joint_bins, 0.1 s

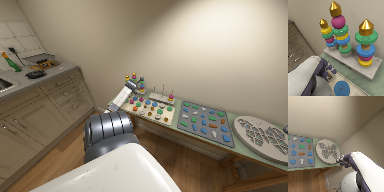R joints 117 15 -78 101 -98 101 -96, 477 31 424, 0 0 -100, 100 0 0, 96, tips 15 -12 123, 21 106 124, 4 106 125, -13 107 122, -28 104 102. L joints -17 38 47 101 13 -82 73, 327 720 64, 33 5 -94, 16 -99 1, 39, tips 15 -10 124, 15 -84 126, 6 -44 74, -10 -40 66, -21 -39 59. Torso joints 688. Base. Head 63 40. Camera 89 76 609, 35 68 -64, 89 -46 0

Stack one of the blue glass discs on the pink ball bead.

128 128 128 128 128 128 128 255 128 128 128 128 128 128 128 128 128 128 128 128 128 128 128 128 127 126 126 125 131 128 104 128 128 128 128 128 128 128 128 128 128 128 128 128 128 128 128 128 128 128 128 128
